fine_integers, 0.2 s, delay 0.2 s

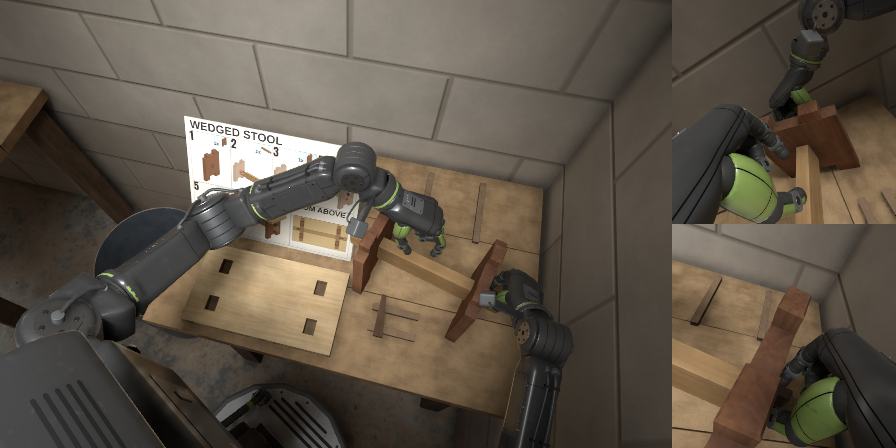R 623 -185 142, -3 32 -95, 97 23 5, 12, tips 16 28 124, 16 66 126, 6 44 65, -10 42 58, -22 41 53. L 546 -37 271, -5 -22 -97, -51 84 -16, 19, tips 15 -23 125, 15 -71 126, 6 -43 74, -10 -40 66, -21 -39 60. Base. Camera 203 -159 1036, 33 32 -89, 67 -74 -2
62298,-18478,14233,-17896,-22799,-3426,1176,1589,2836,12439,1554,6643,12557,647,4380,6461,-1012,4159,5798,-2191,4129,5257,54624,-3704,27123,7980,-29083,3064,1938,1523,-2301,12460,1483,-7135,12569,632,-4343,7378,-982,-4028,6596,-2112,-3911,5976,0,0,0

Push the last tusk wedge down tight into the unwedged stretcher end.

62669,-20169,16420,-17901,-22803,-3443,1716,1479,2373,12435,1474,6918,12553,645,4306,7257,-1016,4029,6379,-2082,3941,5763,54603,-3693,27129,7983,-29083,3058,1959,1545,-2258,12468,1508,-7080,12575,626,-4359,7406,-988,-4024,6599,-2073,-3921,5917,4,1,-4
